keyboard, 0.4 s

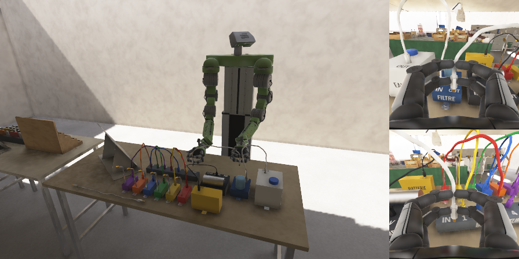R -39 710 1229, -42 6 -91, -91 0 42, 0, tips 18 -8 129, 18 7 130, -18 11 129, -18 -12 129. L 248 671 1155, -24 1 -97, -97 0 24, 0, tips 18 8 130, 18 -7 131, -18 -12 130, -18 12 129. Base. Camera 827, -1 38 93, 100 3 0

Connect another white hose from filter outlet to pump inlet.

R> f13 s1 L> d1 f14 s1
